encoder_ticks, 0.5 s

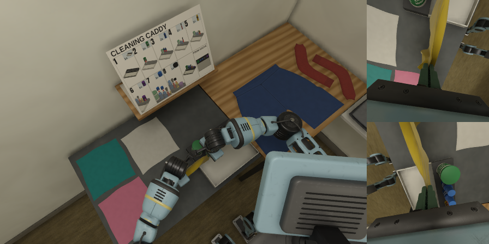R joints 112 16 -85 88 86 -94 -19, 518 -37 192, 1 -1 -100, 100 0 1, 2. L joints 116 33 -90 97 91 -90 -27, 517 147 191, -1 -1 -100, -100 1 1, 2. Torso joints 416. Base. Camera 369 233 1210, 32 -24 -92, -60 -80 0
3326,2232,1078,3044,3027,981,1832,2,3364,2429,1025,3153,3079,1027,1745,2,416,0,0,2048

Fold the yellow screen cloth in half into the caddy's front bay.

3316,2333,1086,3115,3026,977,1802,0,3366,2333,1020,3109,3081,1032,1795,0,417,0,0,2048
